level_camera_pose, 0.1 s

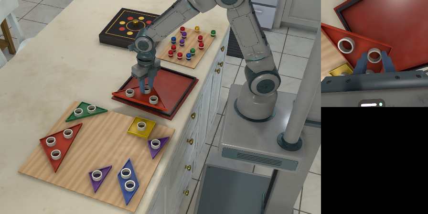R -56 1022 1171, -2 100 -1, 71 1 70, 33. Base. Camera 1096, 0 69 72, 100 0 0
R486756543498600499571501570033 B500500500

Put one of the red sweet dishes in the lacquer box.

R490758549499600500575501566023
